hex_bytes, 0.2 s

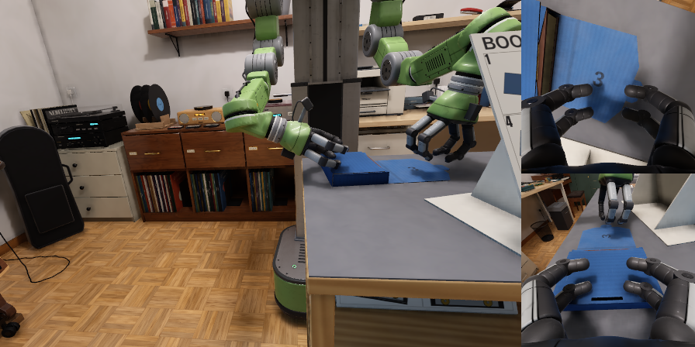R 179 179 613, 91 41 -5, -6 0 -100, 47, tips 18 -31 131, 18 31 131, -18 29 130, -18 -32 130. L 374 199 592, -23 96 12, 95 20 23, 40, tips 18 28 130, 18 -28 130, -18 -28 130, -18 28 131. Base. Camera 229, -2 33 94, 100 7 0

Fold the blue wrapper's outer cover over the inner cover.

800800800800800800A2280080080080080080080080D80480080080071583D83B79B7569B6AF8800800800800800800800800800800800800800800800
